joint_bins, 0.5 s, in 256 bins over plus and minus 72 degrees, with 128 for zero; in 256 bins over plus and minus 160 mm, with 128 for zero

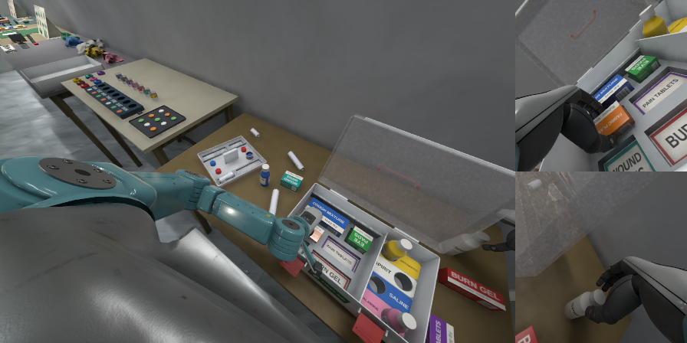R joints 67 44 -58 63 79 -53 -20, 637 -331 120, 0 0 -100, 87 49 0, 42, tips 15 18 124, 21 76 125, 4 76 125. L joints 39 27 -80 120 -10 -88 79, 405 52 45, 19 -2 -98, -98 5 -19, 42, tips 15 -18 124, 21 -75 125, 4 -75 125. Torso joints 302. Base. Camera 131 47 592, 50 39 -77, 62 -79 0

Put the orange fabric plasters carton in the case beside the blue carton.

128 128 128 128 128 128 128 71 128 133 128 128 120 128 128 120 128 128 128 128 128 128 128 128 125 127 138 129 128 120 129 128 122 129 128 128 128 128
